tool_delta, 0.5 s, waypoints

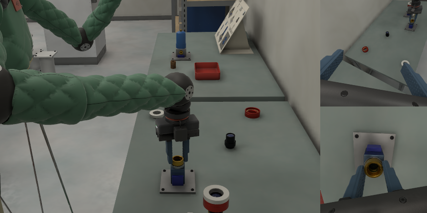R 31 588 927, 0 100 0, 98 0 21, 33. L -7 211 1644, 49 49 -72, -86 38 -33, 110. Camera 672, -1 42 91, 100 3 0

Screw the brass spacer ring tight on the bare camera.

R501500501500501625494 L500500500500500500500
